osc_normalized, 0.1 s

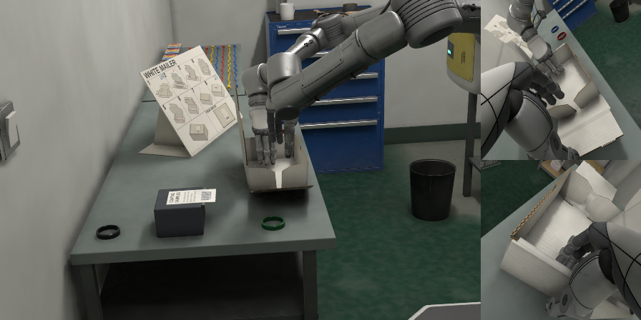R 634 -119 901, 0 -6 -100, -4 100 -6, 50, tips 13 18 134, 25 84 135, 6 84 135, -12 84 131. L 599 215 1050, 0 -3 -100, -9 100 -3, 78, tips 11 -4 134, 25 -99 135, 6 -98 135, -11 -99 131. Base. Camera 687 1707 1580, 2 -94 -35, -100 1 -6

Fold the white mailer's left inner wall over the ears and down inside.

[0.000, 0.000, 0.000, 0.000, 0.000, 0.000, 0.00, 0.000, 0.000, 0.000, 0.000, 0.000, 0.000, 0.000, 0.000, 0.000, 0.000, 0.000, 0.000, -0.003, 0.037, -0.036, -0.061, -0.007, 0.022, -0.16, 0.007, -0.024, 0.000, 0.000, 0.022, 0.000, 0.000, 0.024, 0.000, 0.000, 0.023, 0.000, 0.000, 0.000, 0.000]
